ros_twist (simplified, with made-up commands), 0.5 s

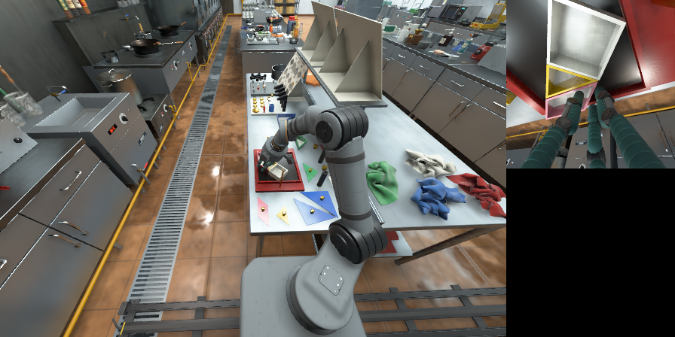R 603 103 869, 27 27 -93, -92 -22 -33, 23. Base. Camera 19 167 1512, 66 -2 -75, -3 -100 0

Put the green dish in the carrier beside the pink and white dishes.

twist: {linear: {x: 0.089, y: -0.126, z: 0.087}, angular: {x: -0.07, y: 0.10, z: -0.53}}
gripper: {position: 0.023}
cmd_vel: {linear: {x: 0.000, y: 0.000}, angular: {z: 0.000}}
